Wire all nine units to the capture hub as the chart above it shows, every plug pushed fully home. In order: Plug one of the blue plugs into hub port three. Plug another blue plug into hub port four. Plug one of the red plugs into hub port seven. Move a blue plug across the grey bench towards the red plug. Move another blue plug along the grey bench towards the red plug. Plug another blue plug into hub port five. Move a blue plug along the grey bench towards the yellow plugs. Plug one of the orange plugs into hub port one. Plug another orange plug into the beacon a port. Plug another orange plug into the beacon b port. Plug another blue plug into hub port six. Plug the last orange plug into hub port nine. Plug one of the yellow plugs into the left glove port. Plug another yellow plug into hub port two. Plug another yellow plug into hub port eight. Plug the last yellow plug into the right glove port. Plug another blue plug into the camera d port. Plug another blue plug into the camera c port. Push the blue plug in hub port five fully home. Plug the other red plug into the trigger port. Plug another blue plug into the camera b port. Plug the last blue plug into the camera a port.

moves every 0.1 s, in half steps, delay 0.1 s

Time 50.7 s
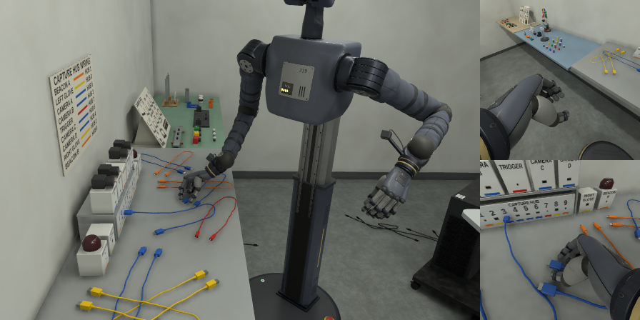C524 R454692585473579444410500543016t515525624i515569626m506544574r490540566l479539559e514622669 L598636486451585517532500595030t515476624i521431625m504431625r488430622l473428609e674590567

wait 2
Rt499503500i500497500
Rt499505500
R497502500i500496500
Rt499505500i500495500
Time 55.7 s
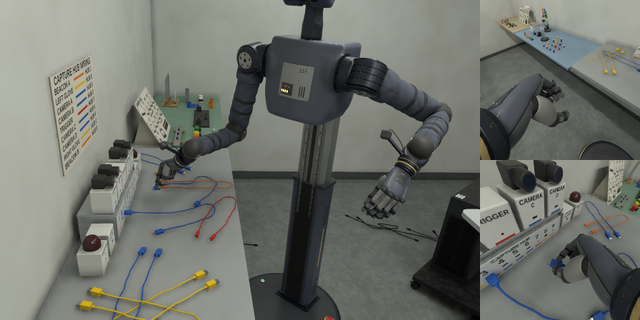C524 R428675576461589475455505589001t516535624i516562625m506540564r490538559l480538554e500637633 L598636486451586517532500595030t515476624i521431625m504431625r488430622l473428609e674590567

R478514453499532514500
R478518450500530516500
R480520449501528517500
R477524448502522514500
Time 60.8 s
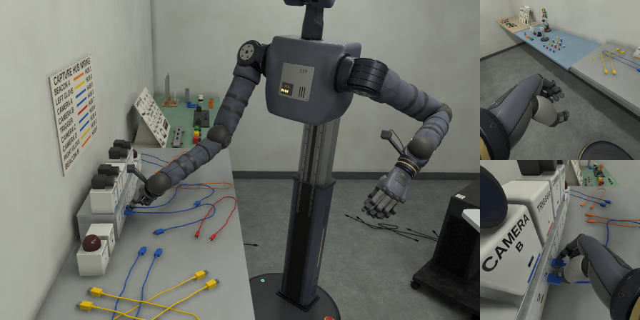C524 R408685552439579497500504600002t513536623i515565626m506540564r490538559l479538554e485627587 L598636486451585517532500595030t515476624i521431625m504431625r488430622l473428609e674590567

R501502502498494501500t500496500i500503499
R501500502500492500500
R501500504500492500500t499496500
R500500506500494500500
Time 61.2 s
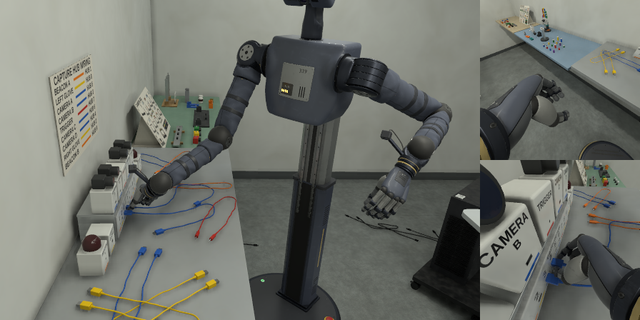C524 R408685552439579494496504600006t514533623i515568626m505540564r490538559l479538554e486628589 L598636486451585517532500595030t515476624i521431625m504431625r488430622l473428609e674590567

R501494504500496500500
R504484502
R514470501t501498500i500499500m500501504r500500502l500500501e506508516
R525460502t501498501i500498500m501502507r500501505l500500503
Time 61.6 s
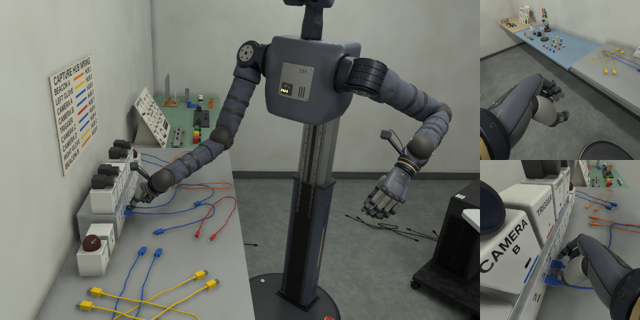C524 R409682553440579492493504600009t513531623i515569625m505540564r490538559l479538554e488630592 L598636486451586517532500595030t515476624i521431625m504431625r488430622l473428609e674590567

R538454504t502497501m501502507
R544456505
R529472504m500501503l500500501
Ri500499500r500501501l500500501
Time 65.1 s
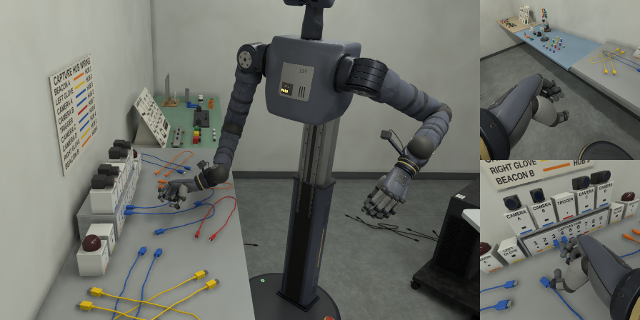C524 R444677541455565438415490551016t517524607i517566608m506543574r490541566l479539559e496635635 L598636486451585517532500595030t515476624i521431625m504431625r488430622l473428609e674590567

R576520488520460483500t500507497i501493497m500500498r500500498l500500499e487490524
R575522486521464482500t500502499i500498499m500501500r500500499l501500500e486494512
R571524484521468485500t501506498i501496498m500501499r500500498l500500499
R561526482513478491500t500499501i499504502m500500502r500500501l500500501
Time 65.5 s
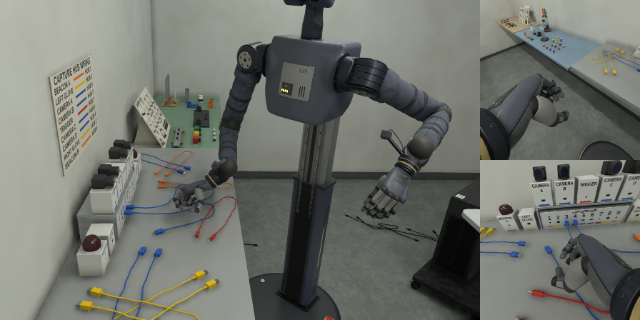C524 R462682538484578440403497522009t517529605i518562606m507543572r490541565l479539559e494633641 L598636486451586517532500595030t515476624i521431625m504431625r488430622l473428609e674590567

R548528480506490495500t500499501l500500501
R528520487
hold
hold
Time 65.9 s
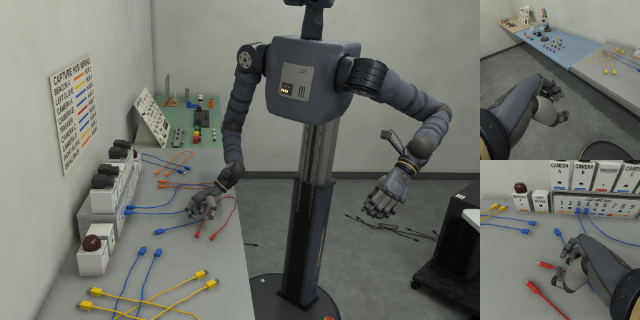C524 R473687535493583444401500512011t517528606i517565608m507543574r490541566l479539560e496635638 L598636486451585517532500595030t515476624i521431625m504431625r488430622l473428609e674590567

hold
hold
R496504483
R493512467
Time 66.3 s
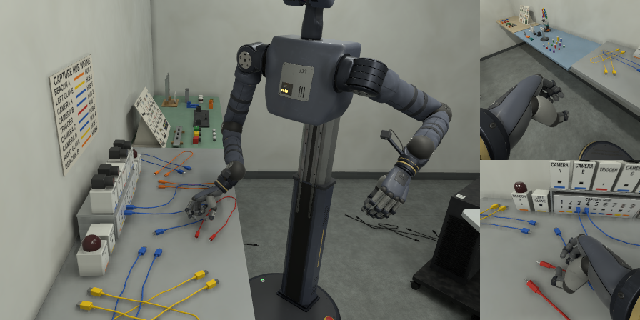C524 R473687535493583444401500512011t517528606i517566608m507543574r490541566l479539560e496635638 L598636486451586517532500595030t515476624i521431625m504431625r488430622l473428609e674590567

R492520462
R493526467e497504463
R496526480e497502471
R498524491
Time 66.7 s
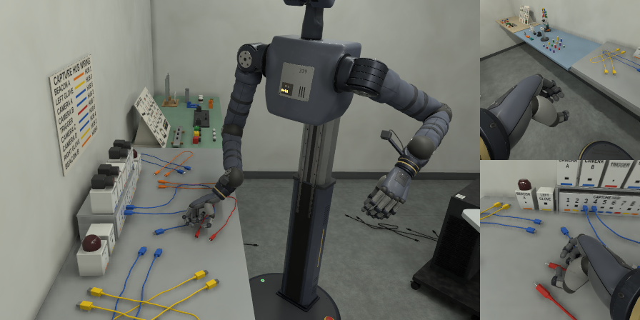C524 R472691527493583444401500512011t517528606i517566608m507543574r490541566l479539560e497636630 L598636486451585517532500595030t515476624i521431625m504431625r488430622l473428609e674590567

R500522497
R500514500
R500508500
R500506500
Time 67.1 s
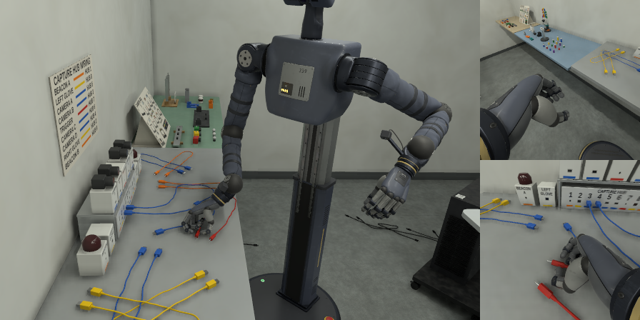C524 R471696526493582444401500512011t517528606i517566608m507543574r490541566l479539560e497637628 L598636486451586517532500595030t515476624i521431625m504431625r488430622l473428609e674590567

R500504500
hold
Rr499499500
hold
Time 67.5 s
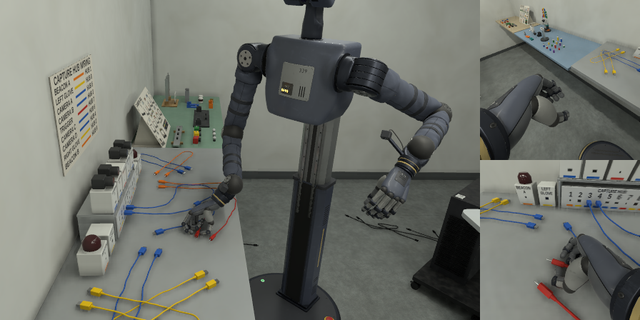C524 R471696526493583444401500512011t517528606i517566608m507543574r490541566l479539560e497637628 L598636486451585517532500595030t515476624i521431625m504431625r488430622l473428609e674590567

R500502500500500500500
R500502500
hold
Rt501504500i501496500
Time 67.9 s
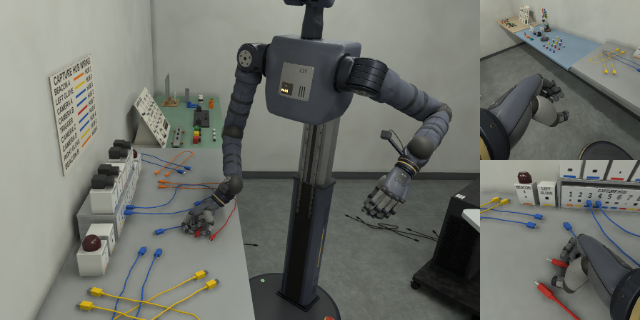C524 R471697526493583444401500512011t517528606i517566608m507543574r490540566l479539560e497637628 L598636486451585517532500595030t515476624i521431625m504431625r488430622l473428609e674590567

R500504500i501495500
Rt500504500
Rt500503500i500495500
Ri500495500
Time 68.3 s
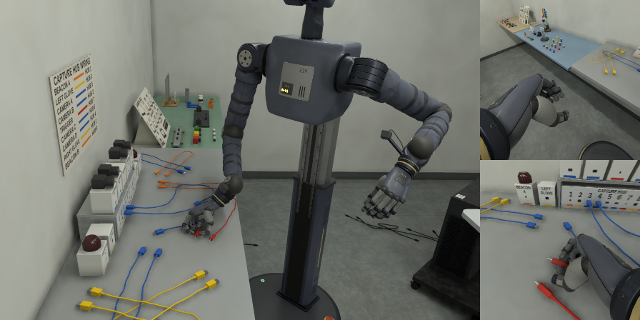C524 R471697526493583444401500512006t518532606i518561608m507543574r490540566l479539560e497637628 L598636486451585517532500595030t515476624i521431625m504431625r488430622l473428609e674590567

Rt500502500i501495500
Rt500499500i500499500
Rt501508496i502491495m500500498r501501498l500500499
Rt502517491i503483489m500500497r501500497l501500497
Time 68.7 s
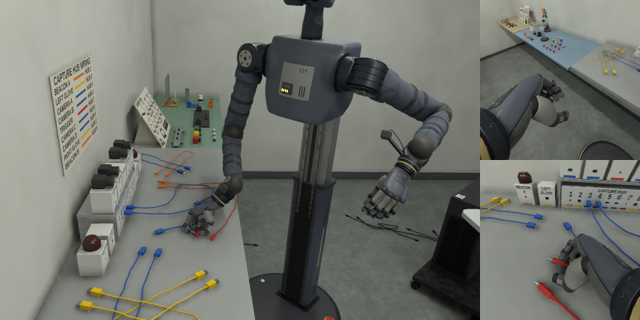C524 R471697526493583444401500512002t518533606i519558608m507543574r490540566l479539560e497637627 L598636486451585517532500595030t515476624i521431625m504431625r488430622l473428609e674590567

Rt503523486i505479484m500500497
Ri504479485m500500497r500500497
Rt503522486m500500497r500500497l501500497
R503504500502500499500m500500497r500500497
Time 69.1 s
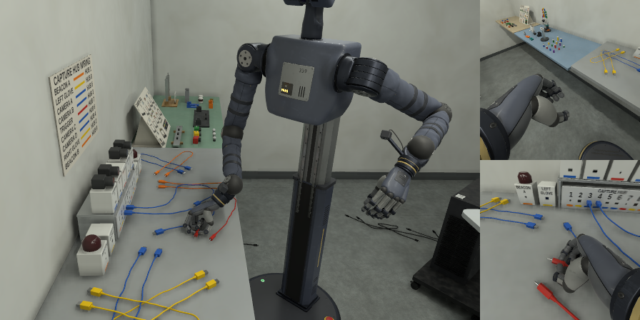C524 R471697526493583445401499512000t518535605i519556607m507543571r490540563l479539557e497637627 L598636486451586517532500595030t515476624i521431625m504431625r488430622l473428609e674590567

R503504500509500498500m500500497r500500497
R500502500513500497500m500500497r500500497l500500498
R500502500509500498500
Rm500500497r500501497l500501498
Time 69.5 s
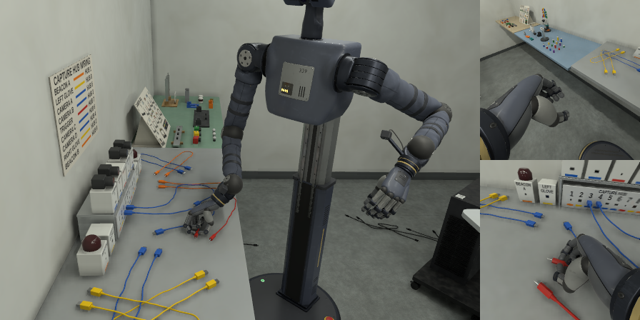C524 R471697526494586449401500512000t518536606i519556608m507543567r491540560l479539554e497637626 L598636486451585517532500595030t515476624i521431625m504431625r488430622l473428609e674590567

hold
hold
Rm499497499r499497501l501498502
hold
hold
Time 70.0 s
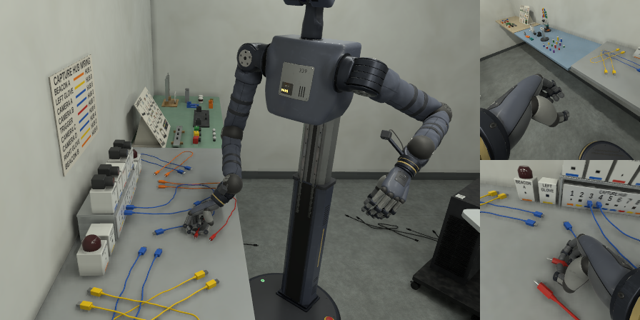C524 R471697526494586450401500512000t518536606i519556608m507543564r490540558l479540552e497637626 L598636486451585517532500595030t515476624i521431625m504431625r488430622l473428609e674590567

hold
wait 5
R501500502
R501494502
R500488500
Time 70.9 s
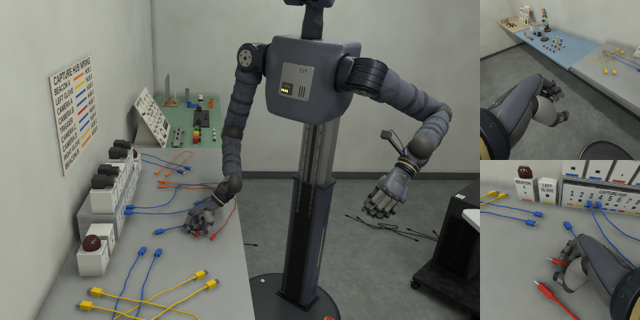C524 R471697526494587450401500512000t518536606i519556608m506540564r490538559l479538554e497637626 L598636486451585517532500595030t515476624i521431625m504431625r488430622l473428609e674590567

R498480501
R496466514
R493456529502502499500e486494530
R488450547503514497500e491494536
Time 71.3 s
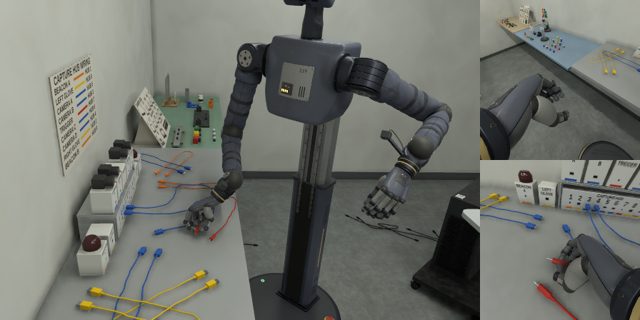C524 R471692528494587450401500512000t518536606i519556608m506540564r490538559l479538554e497636628 L598636486451585517532500595030t515476624i521431625m504431625r488430622l473428609e674590567

R484448561505524496500e503496534
R482450568505530493500e510496533
R479456571506534492500e513496528
R476460570506536492500e512496524
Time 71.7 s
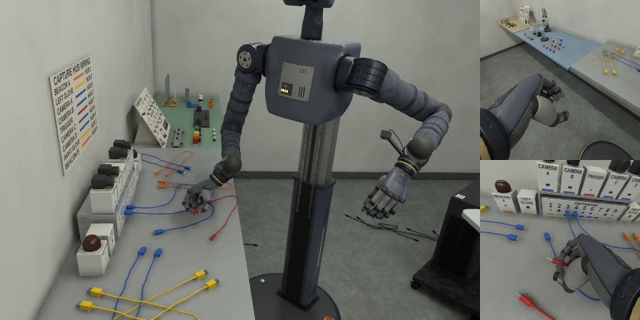C524 R468681540490588454404503527000t518536606i519556608m506540564r490538559l479538554e496635636 L598636486451585517532500595030t515476624i521431625m504431625r488430622l473428609e674590567

R475464569505536493500e511496522
R472470569503536495500e511498519
R469474566502536496500e511498517
R467480563502536496500e510498512
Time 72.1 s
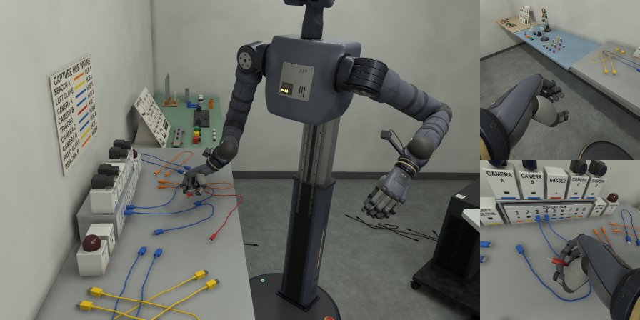C524 R462673556483590461415507552000t518536606i519556608m506540564r490538559l479538554e499634642 L598636486451586517532500595030t515476624i521431625m504431625r488430622l473428609e674590567

R464484560503536497500e508500506
R462488554502538499500e507500502
R462494551500536500500e506500498
R459500548501536502500e505502496
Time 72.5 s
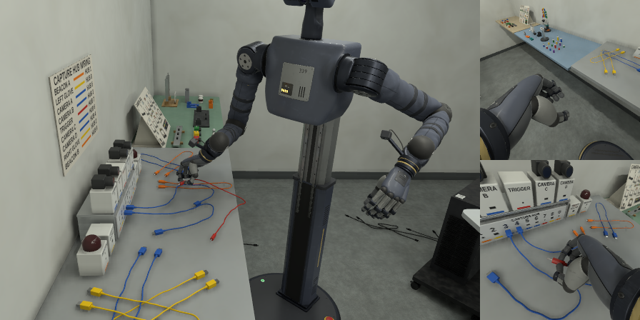C524 R453669570475591467433508574000t518536606i519556608m506540564r490538559l479538554e501634644 L598636486451585517532500595030t515476624i521431625m504431625r488430622l473428609e674590567

R455504543501536502500e501504489
R450510537501536504500e497506481
R448518531502536506500e494508474
R443526525504534507500e496510461
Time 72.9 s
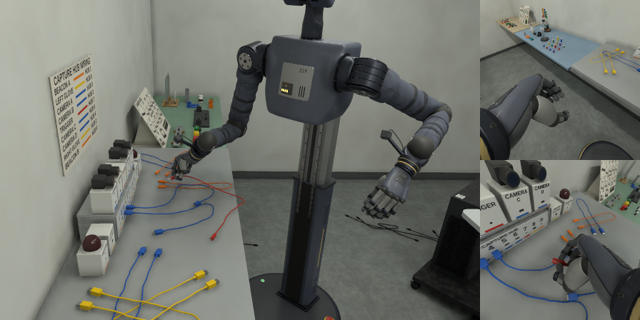C524 R443670580466591476455507589000t518536606i519556608m506540564r490538559l479538554e501635642 L598636486451586517532500595030t515476624i521431625m504431625r488430622l473428609e674590567

R437532519503534510500e506512445
R431542509505534512500e494510434
R429550500506530510500
R430552494504520507500
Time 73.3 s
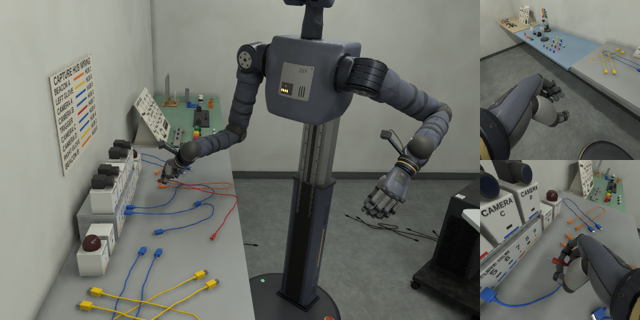C524 R429677584455589489480503598000t518536606i519556608m506540564r490538559l479538554e500637631 L598636486451586517532500595030t515476624i521431625m504431625r488430622l473428609e674590567

R434548490501510504500
R445538491501504502500
R459526495
R479512497
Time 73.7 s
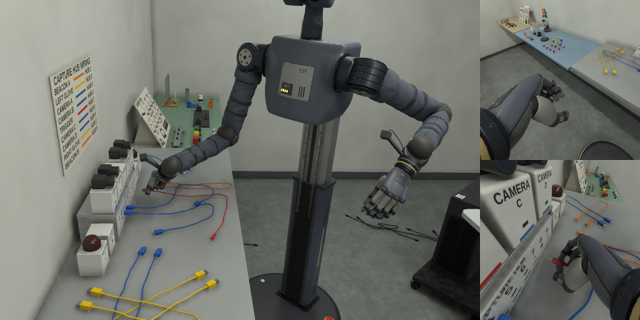C524 R414688583451587496491500600000t518536606i519556608m506540564r490538559l479538554e492636619 L598636486451586517532500595030t515476624i521431625m504431625r488430622l473428609e674590568

hold
R500500500
hold
hold
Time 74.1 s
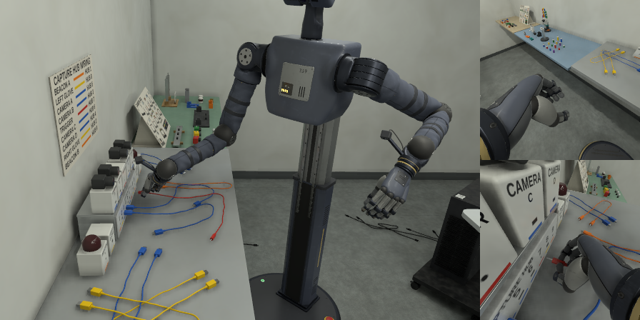C524 R411689582451587496491500600000t518536606i519556608m506540564r490538559l479538554e490635617 L598636486451585517532500595030t515476624i521431625m504431625r488430622l473428609e674590567

hold
R492502496500502500500
R485504495499502498500
R486504496
R492502499
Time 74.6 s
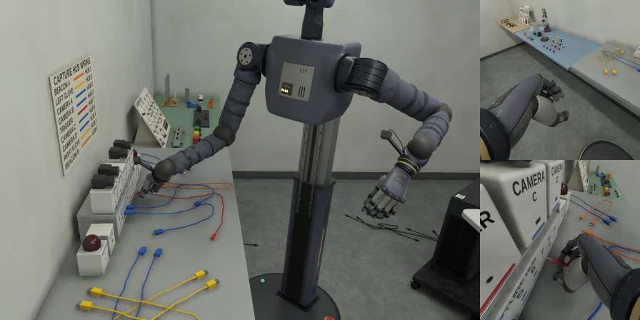C524 R410690582451587496491500600000t518536606i519556608m506540564r490538559l479538554e489635616 L598636486451585517532500595030t515476624i521431625m504431625r488430622l473428609e674590567

R493500501
R492498499
R490498498
R490500498500502500500
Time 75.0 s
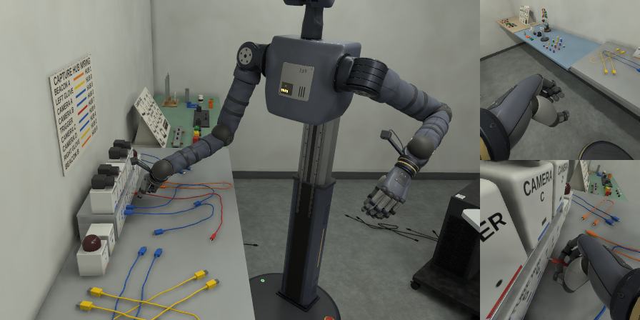C524 R408690582451587496491500600000t518536606i519556608m506540564r490538559l479538554e487634615 L598636486451586517532500595030t515476624i521431625m504431625r488430622l473428609e674590567

R492500499
R494500500
hold
hold
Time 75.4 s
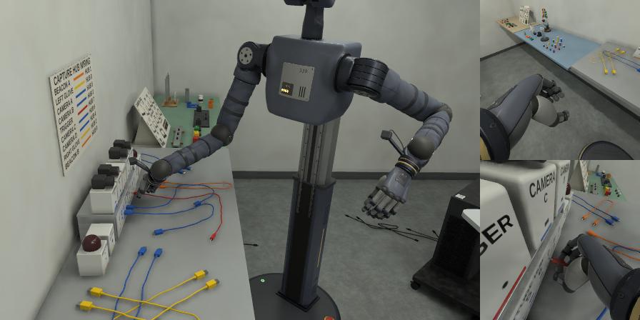C524 R407690582451587496492500600000t517536606i519556608m506540564r490538559l479538554e487634614 L598636486451585517532500595030t515476624i521431625m504431625r488430622l473428609e674590567

R494498500
R492496499
R490496498500502500500
R487496498500504500500
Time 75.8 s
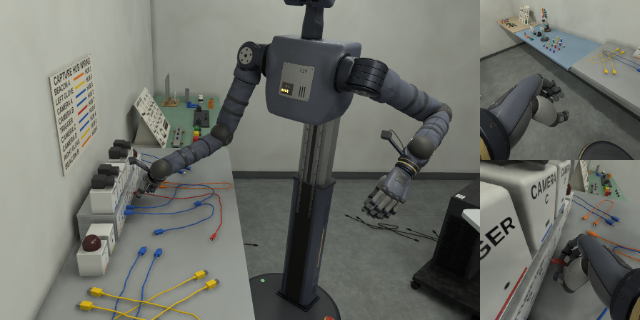C524 R406690581451587496492500600000t517536606i519556608m506540564r490538559l479538554e487634614 L598636486451585517532500595030t515476624i521431625m504431625r488430622l473428609e674590567

R489498496500504500500
R486496496
R483498496500502500500
R482498497
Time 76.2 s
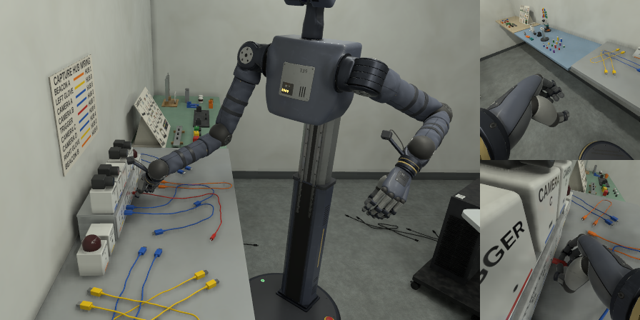C524 R405690581452588498495500600000t516536606i519556608m506540564r490538559l479538554e485633612 L598636486451585517532500595030t515476624i521431625m504431625r488430622l473428609e674590567

R482498497
R482500497
R485498497
hold
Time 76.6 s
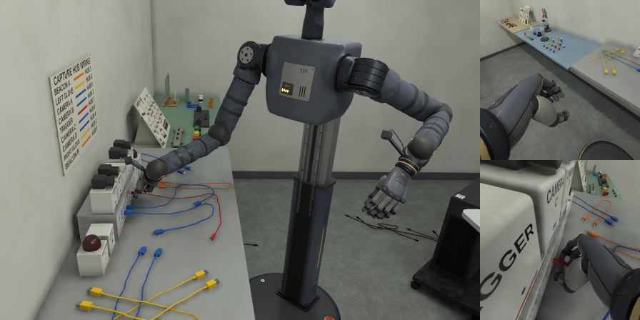C524 R404690581452588498496500600000t516536605i519557608m506540564r490538559l479538554e484633611 L598636486451585517532500595030t515476624i521431625m504431625r488430622l473428609e674590567

hold
R492500499498496501500t504516490i504483489l500500501
R498500501498494501500t501506497i501493497l500500501
R500500503500496500500t500499500i500501500l501500500
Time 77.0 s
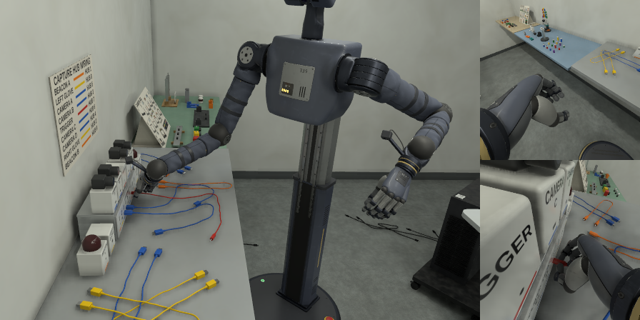C524 R404689581452587497494500600000t516536605i518556608m506540564r490538559l479538554e484633612 L598636486451585517532500595030t515476624i521431625m504431625r488430622l473428609e674590567

R500500500t500498500i500502500l501500500
R500494500t500497500i500503500
R503484500t500496500i500504500
R514470501t500494500i499508499m500501505r500501503l500501502e506504519
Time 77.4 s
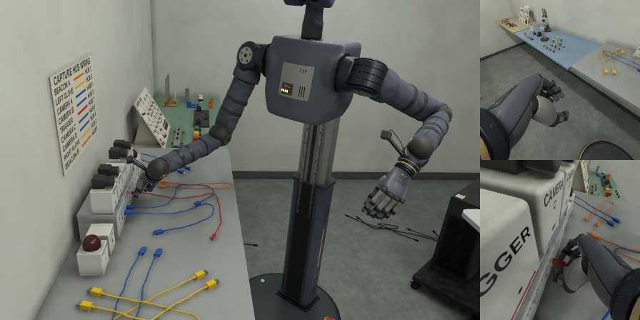C524 R404688581452587496493500600002t516533606i518559608m506540564r490538559l479538554e485633613 L598636486451586517532500595030t515476624i521431625m504431625r488430622l473428609e674590567

R527460504t501496500i499506499m500502507l500500503
R539454506t501498501i499503500m501502507r500502506
R545456504m500502505
R530474501m500501504l501500501
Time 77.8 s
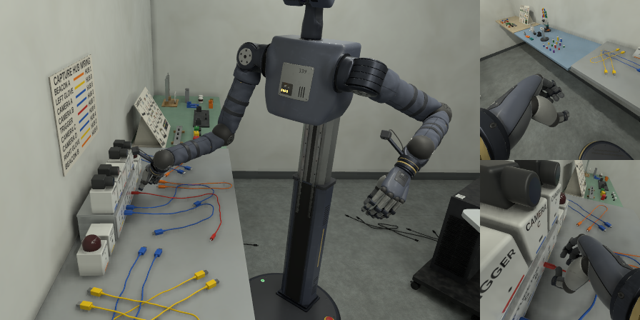C524 R411679582452587496493500600011t517528606i517566608m506542571r490539563l479538557e488635618 L598636486451586517532500595030t515476624i521431625m504431625r488430622l473428609e674590567

R508492501m500501503l501501501
R500500500r500501501
Rl500501501
Rl500500501 E498500
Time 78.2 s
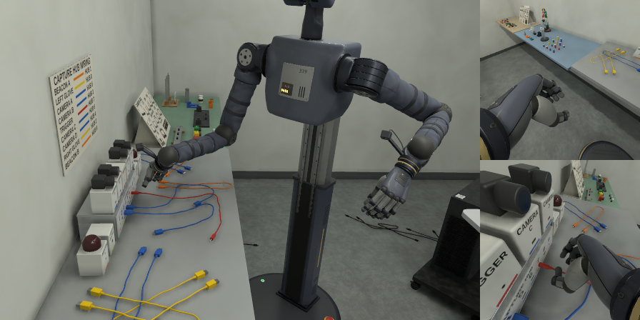C524 R414677582452588496493500600011t517528607i517566608m506543574r490540566l479539558e490636619 L598636486451586517532500595030t515476624i521431625m504431625r488430622l473428609e674590567

Rl500500501 E482500
E456500
E434500
E431500
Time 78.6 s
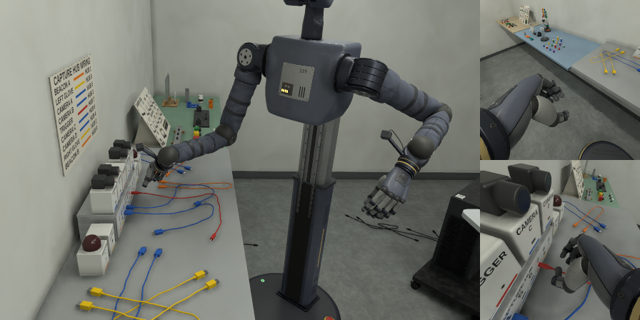C524 R414677582452587496493500600011t517528607i517566608m506543574r490540566l479539559e490636619 L598636486451585517532500595030t515476624i521431625m504431625r488430622l473428609e674590567

E449500
hold
hold
hold
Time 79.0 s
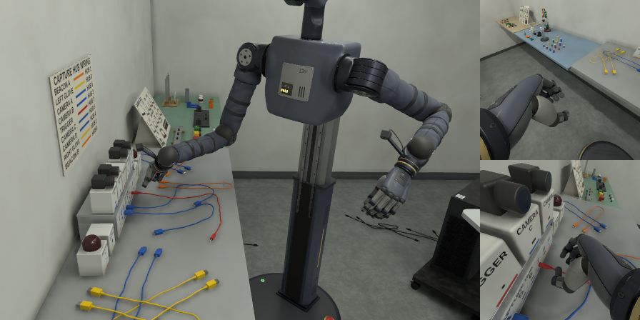C524 R414677582452587496493500600011t517528607i517566608m506543574r490540566l479539559e490636619 L598636486451586517532500595030t515476624i521431625m504431625r488430622l473428609e674590567

hold
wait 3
Rt500499503i499502504
Rt501490512i498513513
Rt501476517i497528516
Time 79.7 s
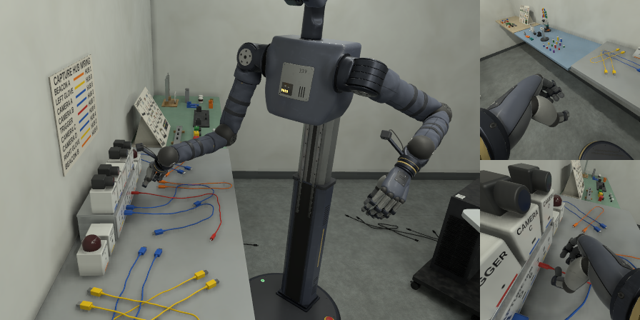C524 R414677582452587496493500600013t517528608i517567611m506543574r490540566l479539559e490636619 L598636486451586517532500595030t515476624i521431625m504431625r488430622l473428609e674590567

Rt499465513i499531511
Rt498470505i500525502
Rt497482499i501513498
hold
